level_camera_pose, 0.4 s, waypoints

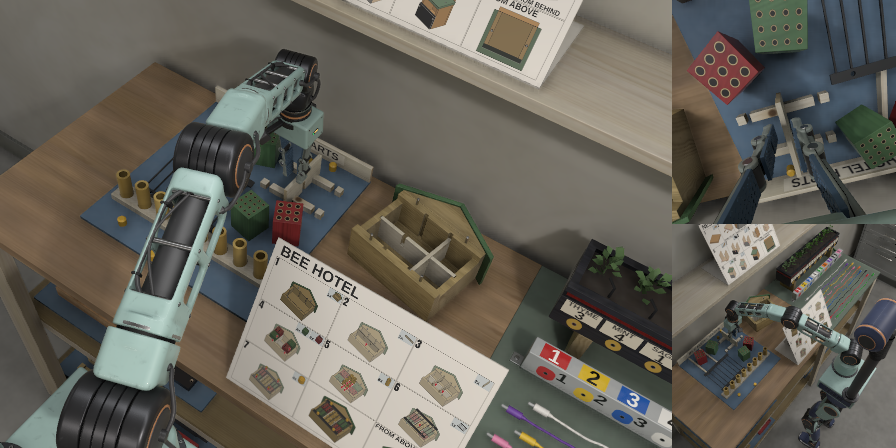R 18 1096 1022, 5 100 8, -84 0 55, 22. Base. Camera 1201, 7 78 63, 100 -9 0
R505774505505600508416500555022 B500500500

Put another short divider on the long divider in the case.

R504783506505600508416500555023
